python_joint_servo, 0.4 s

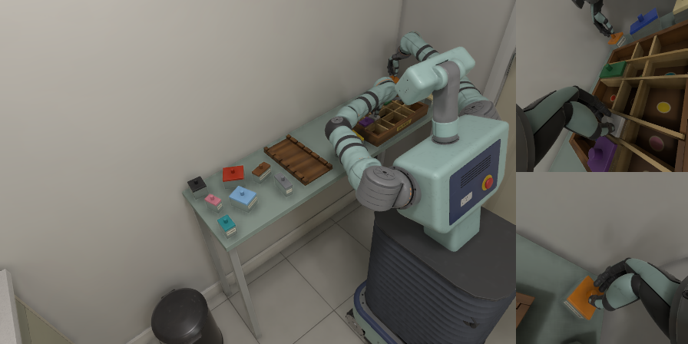R joints 75 62 -24 41 81 -87 33, 675 -544 80, -11 4 -99, 93 -34 -12, 15, tips 13 26 105, 20 53 105, 6 53 105. L joints 106 3 -69 69 77 -87 86, 516 -236 77, 3 -1 -100, -86 50 -3, 10, tips 12 -27 105, 20 -48 105, 5 -50 105. Torso joints 152. Base. Camera -300 809 978, 65 -35 -68, -57 -81 -13
right.servo_j([1.303, 1.080, -0.425, 0.708, 1.414, -1.525, 0.568])
right.gripper.move(0.015)
right.move_thumb(0.013, 0.026, 0.105)
right.move_index(0.020, 0.053, 0.105)
right.move_middle(0.006, 0.053, 0.105)
left.servo_j([1.843, 0.048, -1.196, 1.196, 1.339, -1.512, 1.497])
left.gripper.move(0.010)
left.move_thumb(0.012, -0.027, 0.105)
left.move_index(0.020, -0.048, 0.105)
left.move_middle(0.005, -0.050, 0.105)
torso.move(0.152)
base.move(0.000, 0.000, 0.000)

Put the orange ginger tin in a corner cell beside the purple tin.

right.servo_j([1.278, 1.074, -0.426, 0.714, 1.403, -1.499, 0.573])
right.gripper.move(0.000)
right.move_thumb(0.013, 0.033, 0.103)
right.move_index(0.020, 0.049, 0.104)
right.move_middle(0.006, 0.050, 0.105)
left.servo_j([1.879, 0.056, -1.165, 1.193, 1.382, -1.548, 1.492])
left.gripper.move(0.029)
left.move_thumb(0.012, -0.016, 0.105)
left.move_index(0.020, -0.061, 0.105)
left.move_middle(0.005, -0.062, 0.105)
